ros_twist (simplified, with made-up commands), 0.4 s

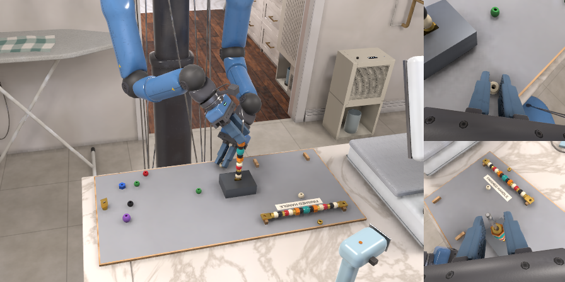R 508 97 212, 37 60 -71, 85 -53 0, 30. L 392 76 27, 45 -54 -71, -77 -64 0, 18. Base. Camera 1511 -282 921, -79 23 -57, 25 97 3

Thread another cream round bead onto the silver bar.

right_twist: {linear: {x: 0.000, y: -0.001, z: -0.001}, angular: {x: 0.00, y: 0.00, z: 0.00}}
right_gripper: {position: 0.030}
left_twist: {linear: {x: 0.015, y: 0.011, z: 0.106}, angular: {x: 0.00, y: 0.00, z: -0.02}}
left_gripper: {position: 0.012}
cmd_vel: {linear: {x: 0.000, y: 0.000}, angular: {z: 0.000}}
